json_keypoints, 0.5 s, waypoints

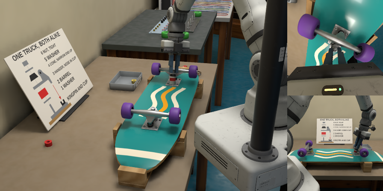R 556 56 956, -19 17 -97, -19 -97 -13, 13. Base. Camera -651 718 1489, 83 -36 -43, -41 -91 -3
{"arm": {"points": [578.6, 36.0, 1072.4, 558.8, 71.9, 958.4, 552.6, 39.7, 954.1]}, "base": [0.0, 0.0, 0.000]}

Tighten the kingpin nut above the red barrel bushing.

{"arm": {"points": [583.0, 40.1, 1071.2, 574.0, 63.6, 953.0, 546.6, 56.4, 957.2]}, "base": [-0.1, 0.0, 0.000]}
